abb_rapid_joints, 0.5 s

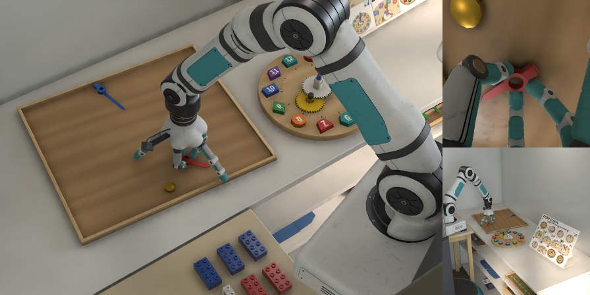R joints -7 38 108 0 34 75, 566 66 24, 0 0 -100, 38 -92 0, 23, tips 0 -19 146, 106 -35 135, 12 15 147, -12 16 147, -107 -35 134. Torso joints 625. Base. Camera -101 772 1316, 38 -48 -79, -77 -64 2
MoveAbsJ [-7.3,37.8,107.6,-0.1,34.4,75.0], vmax, fine, tool0;
g_MoveTo 22.9;
Set_thumb [0.0,-18.9,146.4];
Set_index [106.5,-35.0,134.6];
Set_middle [11.7,15.5,146.5];
Set_ring [-11.9,16.2,146.5];
Set_little [-106.8,-34.6,134.0];
Set_torso [625.0];
Set_base [0.0,0.0,0.0];

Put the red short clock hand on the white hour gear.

MoveAbsJ [0.1,27.6,112.6,0.1,39.9,64.6], vmax, fine, tool0;
g_MoveTo 8.3;
Set_thumb [0.0,-8.3,141.0];
Set_index [98.8,-32.4,140.5];
Set_middle [5.9,7.7,141.7];
Set_ring [-5.9,8.0,142.0];
Set_little [-94.4,-30.8,142.2];
Set_base [0.1,0.0,0.0];
